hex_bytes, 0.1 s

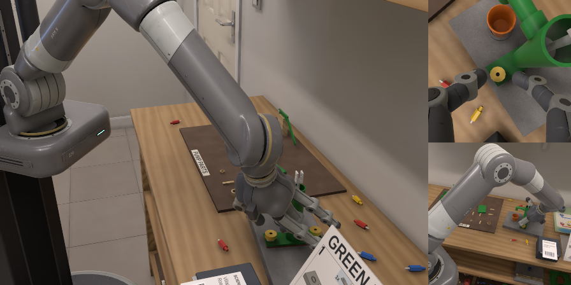R 120 584 768, 21 90 39, 88 0 -47, 34, tips 0 -30 176, 30 124 157, 0 28 178, -30 125 157. Camera 675, 0 46 89, 100 0 0

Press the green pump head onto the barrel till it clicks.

8037FD818800800800C60800800800800800800800800800800800800
